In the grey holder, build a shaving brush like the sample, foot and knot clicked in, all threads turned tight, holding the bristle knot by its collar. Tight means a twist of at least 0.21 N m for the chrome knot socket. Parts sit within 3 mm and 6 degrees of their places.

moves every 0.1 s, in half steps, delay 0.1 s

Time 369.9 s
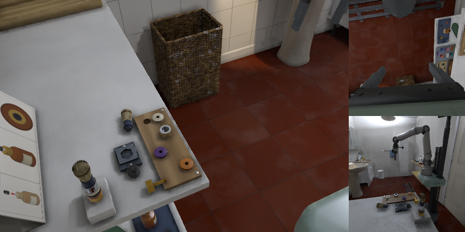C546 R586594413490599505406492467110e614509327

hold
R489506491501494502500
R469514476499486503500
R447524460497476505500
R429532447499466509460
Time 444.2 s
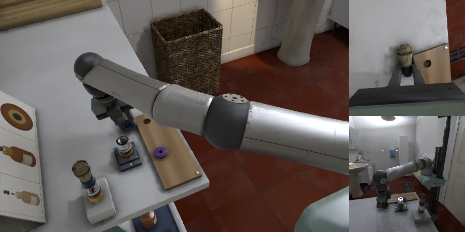C546 R460655389520598508596479519026e522593334

R498444492504488518500
R498450486507480527500
R500454479509474535500
R501466477513468542500
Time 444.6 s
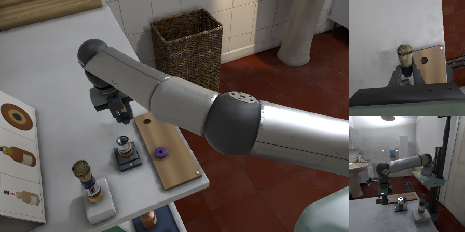C546 R459644388505599511596492528026e523580321

R502478472517466547500e537418400
R503482470521466548500
R502486474525468545500
R503488476525472538500
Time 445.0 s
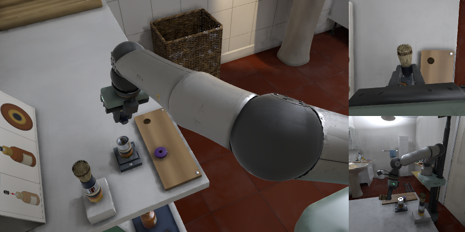C546 R459638382467592520583518552026e531561300

R502490479524476534500e541440489
R502492479525478532500e530460488
R502492480526482529500e514490472
R502492480526482529500e494532443
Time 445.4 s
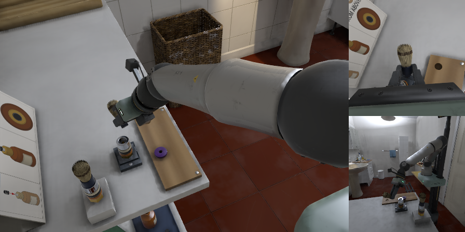C546 R459636376439575527565527571026e539548295

R500492479530482535500e479576414
R498486475536480539500e474606405
R499482471541480544500
R499486469544484545500
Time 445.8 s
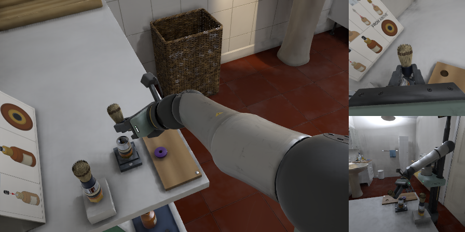C546 R460634371420550532548523585026e536561279

R499490471543488543500
R501496470539490538500e496606459
R501500477531494530500e497562484
R501502483519496521500e498536492
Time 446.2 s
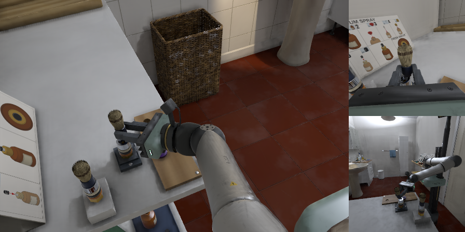C546 R461632365407513534535506594025e534587265

R499504490512498511500e499520496
hold
R499500498
hold
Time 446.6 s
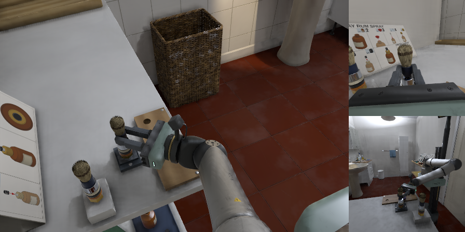C546 R461632363406500533533500594025e534592264

hold
R500502500
R500506500497498497500
R499508498496498495500
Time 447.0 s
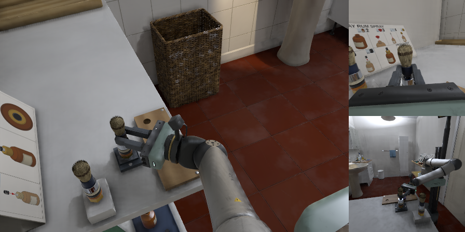C546 R461633362406501533533500594025e534592264

R500510500
R500510500
R500512500
R502510499
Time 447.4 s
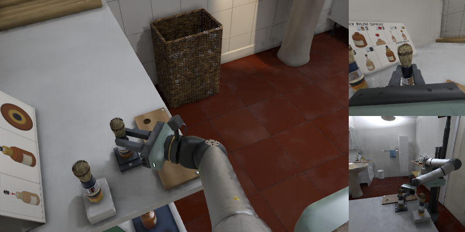C546 R461635362405503532532501595025e534592265

R502504499
hold
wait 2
R502508499
R502512499
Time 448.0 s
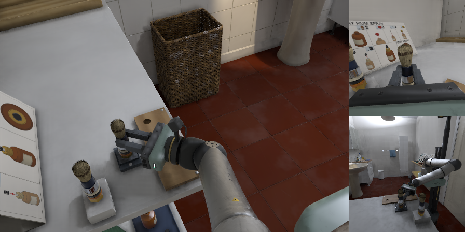C546 R461635362405502532532501595025e533593265

R502516499
R501522497
R501526497
R501530497
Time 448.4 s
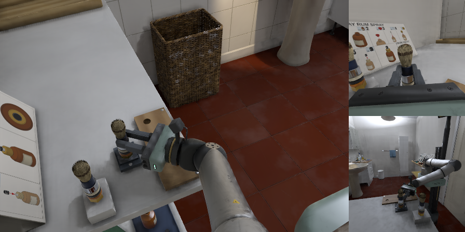C546 R461635362405500532532501595026e533595265

R502534499
R500502500499500496500
hold
hold
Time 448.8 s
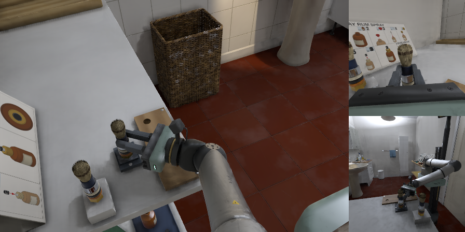C546 R461636362405500532532500595025e533595265

hold
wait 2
R501502497498500494510
hold
R502504499
